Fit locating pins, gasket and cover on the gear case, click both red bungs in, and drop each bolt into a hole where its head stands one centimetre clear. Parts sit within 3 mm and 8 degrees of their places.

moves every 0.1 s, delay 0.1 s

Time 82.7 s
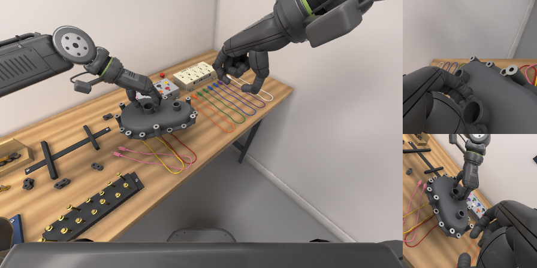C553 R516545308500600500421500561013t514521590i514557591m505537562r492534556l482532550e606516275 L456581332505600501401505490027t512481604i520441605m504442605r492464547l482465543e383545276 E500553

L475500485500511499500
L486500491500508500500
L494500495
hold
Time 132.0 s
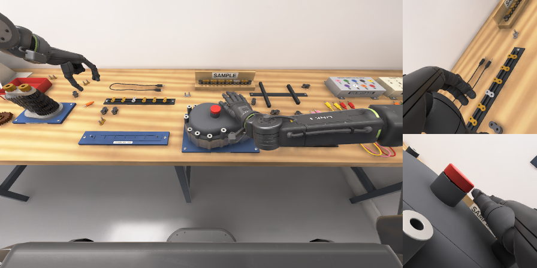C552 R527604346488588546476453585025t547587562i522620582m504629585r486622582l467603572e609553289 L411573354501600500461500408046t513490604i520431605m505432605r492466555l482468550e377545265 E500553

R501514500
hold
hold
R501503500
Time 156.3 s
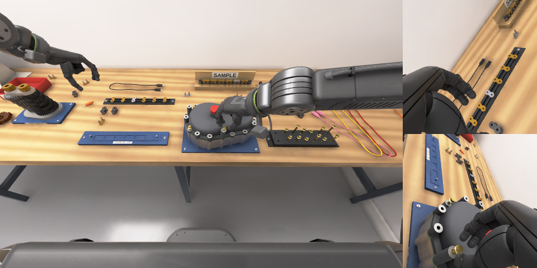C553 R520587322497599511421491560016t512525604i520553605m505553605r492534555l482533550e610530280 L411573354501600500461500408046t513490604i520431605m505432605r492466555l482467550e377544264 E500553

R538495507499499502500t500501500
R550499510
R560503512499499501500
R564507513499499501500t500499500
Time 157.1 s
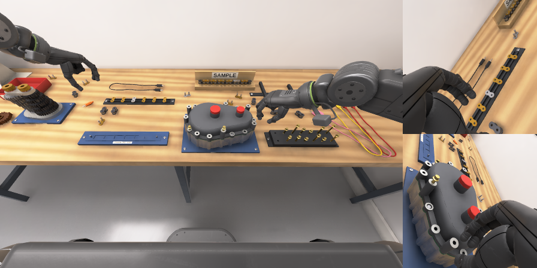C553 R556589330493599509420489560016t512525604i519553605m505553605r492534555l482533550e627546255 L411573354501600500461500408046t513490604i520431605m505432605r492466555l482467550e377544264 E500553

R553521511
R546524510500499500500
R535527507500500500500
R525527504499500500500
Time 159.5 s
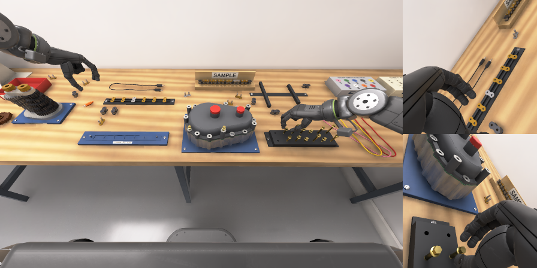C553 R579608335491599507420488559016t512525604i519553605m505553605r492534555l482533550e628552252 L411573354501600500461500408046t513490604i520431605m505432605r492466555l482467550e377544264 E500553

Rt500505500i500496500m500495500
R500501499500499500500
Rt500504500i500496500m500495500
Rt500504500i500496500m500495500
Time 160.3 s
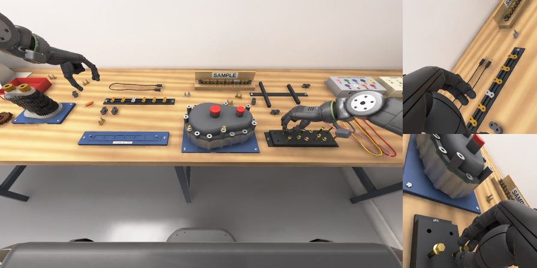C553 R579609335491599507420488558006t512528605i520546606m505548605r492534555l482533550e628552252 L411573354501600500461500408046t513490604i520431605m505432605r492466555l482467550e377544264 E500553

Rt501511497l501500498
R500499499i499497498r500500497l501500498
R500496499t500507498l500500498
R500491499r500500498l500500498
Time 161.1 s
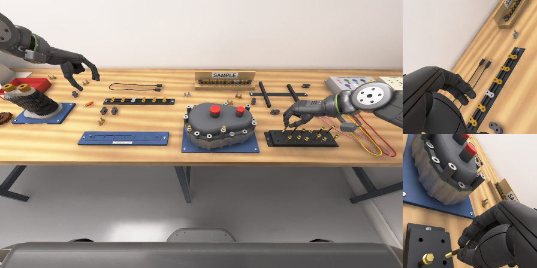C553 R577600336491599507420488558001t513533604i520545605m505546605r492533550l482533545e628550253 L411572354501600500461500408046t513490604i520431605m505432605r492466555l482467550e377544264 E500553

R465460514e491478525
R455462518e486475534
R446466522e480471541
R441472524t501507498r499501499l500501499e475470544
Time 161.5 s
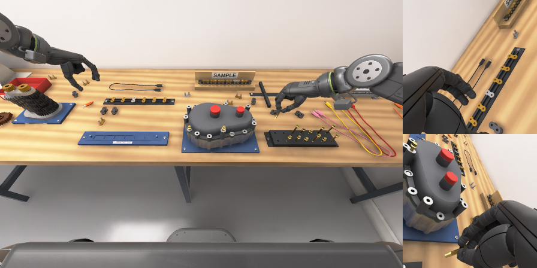C553 R562586342491599507420489558001t513532604i520545605m506546606r492534549l482534544e623542263 L411573354500600500461500408046t513490604i520431605m505432605r492466555l482467550e377544264 E500553

R439481524t501508497i499497499m499494497
R441490523t501509497
R450502519t501510496m499493496r500501499
R461511515i499496499l500500499
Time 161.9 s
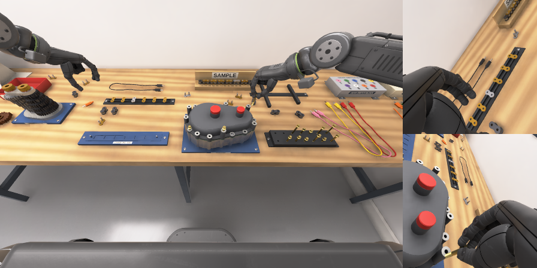C553 R542582351491599507419489558000t513533604i520545605m505546606r491535548l482535543e613534279 L411573354501600500461500408046t513490604i520431605m505432605r492466555l482467550e377544264 E500553

R476515509
R487513504m500493497
R495509501t500507498m500494497e494498506
Rt500505498i500499499m500495497e497499503
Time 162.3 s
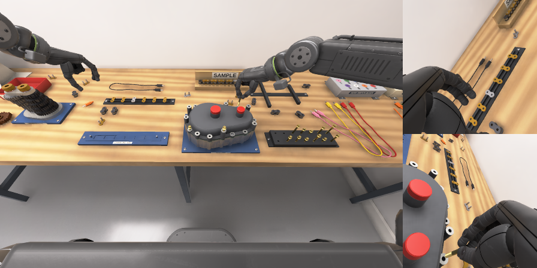C553 R535587353491599507419489558000t514534603i519544605m505547606r491536547l482535543e608533284 L411573354501600500461500408046t513490604i520431605m505432605r492466555l482467550e377544263 E500553

hold
hold
Rm500495498
hold
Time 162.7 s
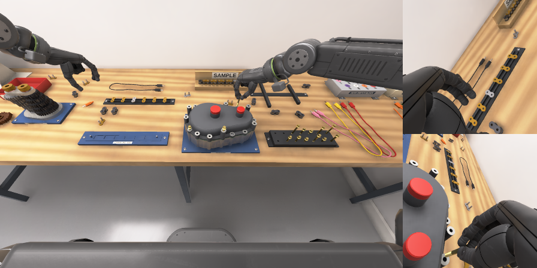C553 R535587354491599507420488558000t514534603i520545604m505547606r491536547l482535543e608533284 L411573354501600500461500408046t513490604i520431605m505432605r492466555l482467550e377544263 E500553

hold
hold
R502499498
hold
hold
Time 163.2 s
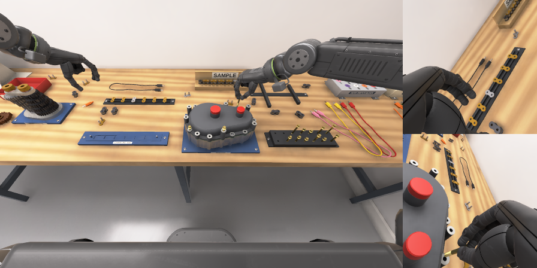C553 R535587353491599507420488558000t514534603i520545604m506547606r491536547l482535543e608533284 L411573354501600500461500408046t513490604i520431605m505432605r492466555l482467550e377544264 E500553

hold
R500500499501500500500
R499501498505500496500
R498503497509500492500
R498504497509500493500
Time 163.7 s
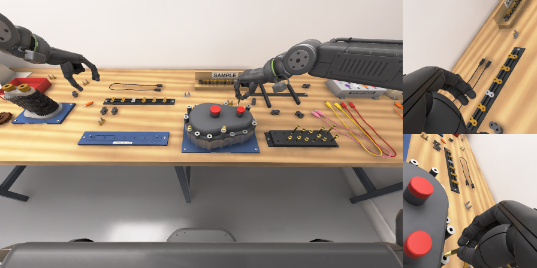C553 R535587353493599510419488558000t514534603i520545604m506547606r491536547l482535543e608531284 L411573354501600500461500408046t513490604i520431605m505432605r492466555l482467550e377544263 E500553

R499505497
R500506498
R501506499
R501507499
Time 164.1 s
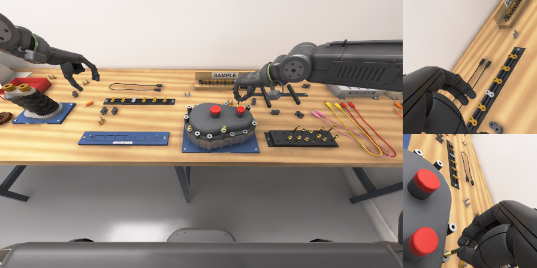C553 R535589353498599517419489557000t514534603i520545604m506547606r491536547l482535543e608531284 L411573354501600500461500408046t513490604i520431605m505432605r492466555l482467550e377544264 E500553

R501507499
R500507498e500507503
R500506498e500507503
R501506498e500508503
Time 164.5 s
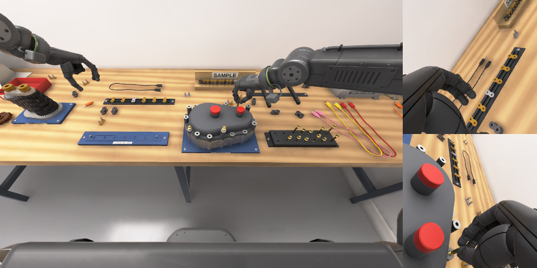C553 R535592353498599516419489557000t514534603i520545604m506547606r491536547l482535543e608532284 L411573354501600500461500408046t513490604i520431605m505432605r492466555l482467550e377544264 E500553

R501504499e500505502
Re500504502
hold
hold
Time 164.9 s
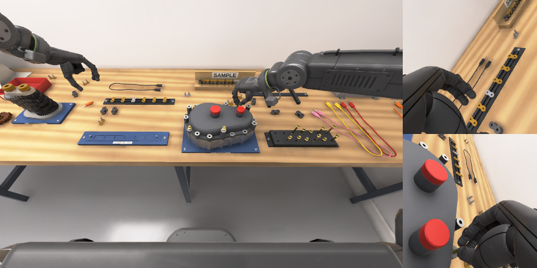C553 R535593353498599516419489557000t514534603i520545604m506547606r491536547l482535543e608534284 L411573354501600500461500408046t513490604i520431605m505432605r492466555l482468550e377544263 E500553

hold
R500499499500502500500t500504499m499496498
R500499499500503500500t500501500i500499500m500498499
Rt500499500i500501500m500501500
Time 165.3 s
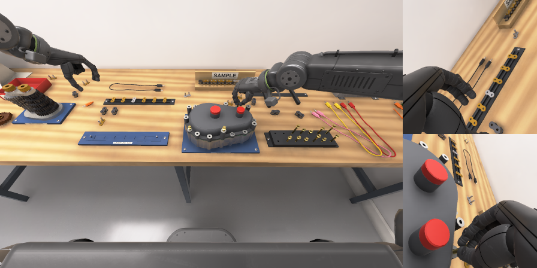C553 R535594353498599516419489558000t514534603i520545604m505547606r491536547l482535543e608533285 L411573354501600500461500408046t513490604i520431605m505432605r492466555l482467550e377545263 E500553

Rt500499500i500501500m501502500
Rt500499500i500502500m500502500
Rt500498500i500503500m500502500
R502496498t500497500i500504500m500504500
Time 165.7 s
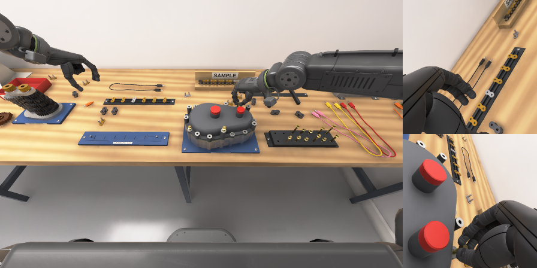C553 R535594353499599516420489559004t514532604i520547605m506549606r491536547l482535543e608533285 L411573354501600500461500408046t513490604i520431605m505432605r492466555l482467550e377545264 E500553

R504493497t500499500i500502500m500502500
R510489493499500501500t500496500i500504500m500504499r500499503l500500501
R519488487498500502500t499496500l500498504
R532490480498500502500i500503501r500498504l500499503
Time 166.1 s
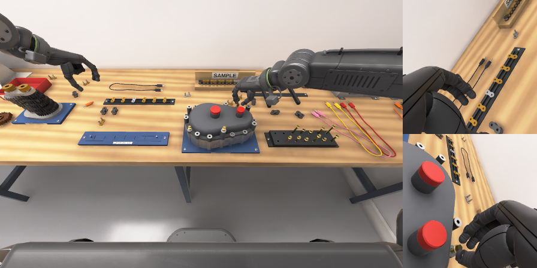C553 R537591352498599516420489559011t514529604i520551604m506553605r492535549l481535543e611533281 L411573354501600500461500408046t513490604i520431605m505432605r492466555l482467550e377545263 E500553

R543495473497499502500t499497501i500502501r500499504l501499505
R551501469497499502500r500499504
R555506466497499502500r500500504l501499503
R555511465497499502500r500500502
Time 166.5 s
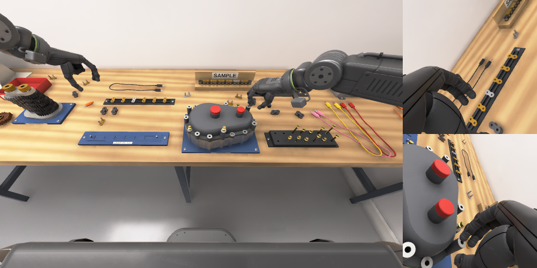C553 R552590343495599513420488559017t513525605i520554605m506554605r492534554l482533549e622541266 L411573354501600500461500408046t513490604i520431605m505432605r492466555l482467550e377545264 E500553

R554514466497499502500l500500501
R550519469497499502500
R544522472
R535526478497499501500
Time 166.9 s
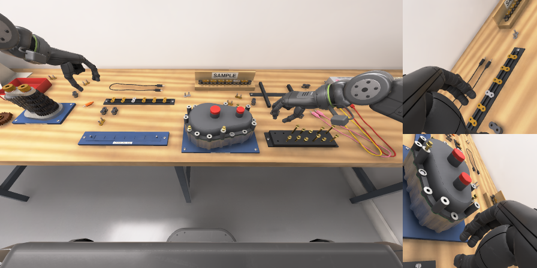C553 R570595332492599510420488559017t513525605i520554605m506554605r492534555l482533550e629551248 L411573354501600500461500408046t513490604i520431605m505432605r492466555l482467550e377545264 E500553

R526526484497500501500
R516522490
R509515494499500501500
R504508496
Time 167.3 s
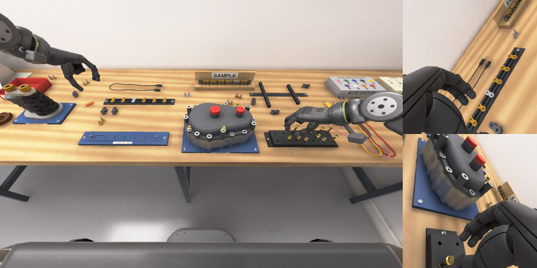C553 R578604327491599508420488559017t513525605i520554605m506554605r492534555l482533550e629555243 L411573354501600500461500408046t513490604i520431605m505432605r492466555l482467550e377545264 E500553

hold
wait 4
R499500499
hold
R499499500
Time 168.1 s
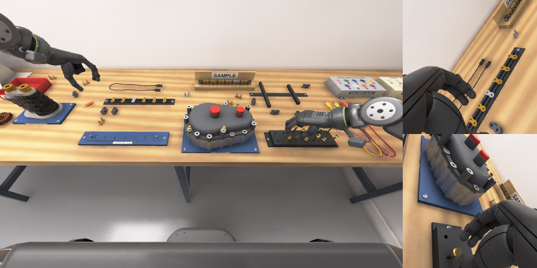C553 R579605326490599507420488559017t513525605i520554605m506554605r492534555l482533550e629555242 L411573354501600500461500408046t513490604i520431605m505432605r492466555l482467550e377545264 E500553

hold
hold
hold
R500501499
R500504499
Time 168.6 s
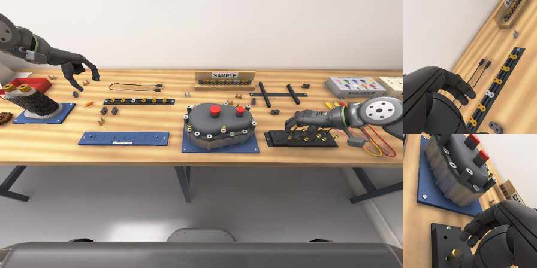C553 R579605326490599507420488559017t513525605i520554605m506554605r492534555l482533550e629555243 L411573354501600500461500408046t513490604i520431605m505432605r492466555l482467550e377545264 E500553

R500507498
R500509498
R500508499
R500506499t500504500i500497500m500497500
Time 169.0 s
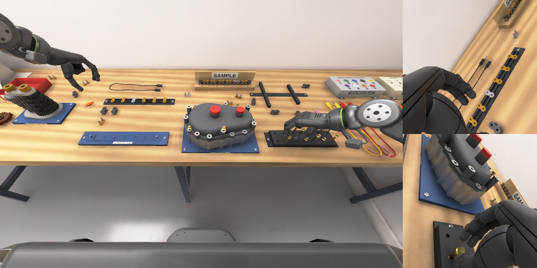C553 R579608326490599507420488559017t513525605i520554605m506554605r492534555l482533550e629555243 L411573354501600500461500408046t513490604i520431605m505432605r492466555l482467550e377545264 E500553

Rt500506500i500495500m500495500
Rt500506500i500494500
Rt500506500i500494500m500495500
Rt500506500i500494500m500495500
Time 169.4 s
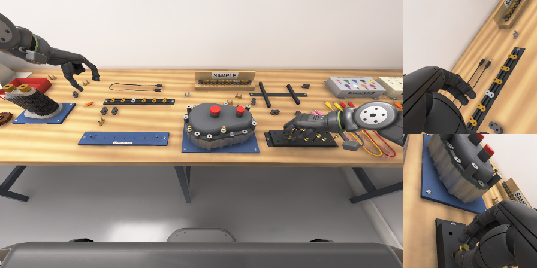C553 R579609326490599507420488559007t513530605i520549606m506550605r492534555l482533550e629555243 L411573354501600500461500408046t513490604i520431605m505432605r492466555l482467550e377545264 E500553

Rt500502499i500497500m500499500
Rt500507497i499498498m499498498
Rt501511495i498497497m499496497r500500498l500500498
Rt501513495i498496498m499494497l501500498
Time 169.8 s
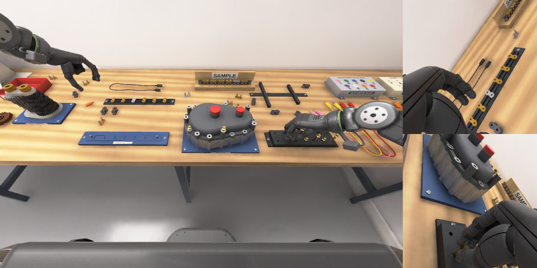C553 R579609326490599507420488559003t513532604i520546605m505549605r492534555l482533550e629555243 L411573354501600500461500408046t513490604i520431605m505432605r492466555l482467550e377545264 E500553

R500496499t501509497r500500497
R500491499t500506498l501500498
R497481499r500500498
R493472499r500500498l500500498
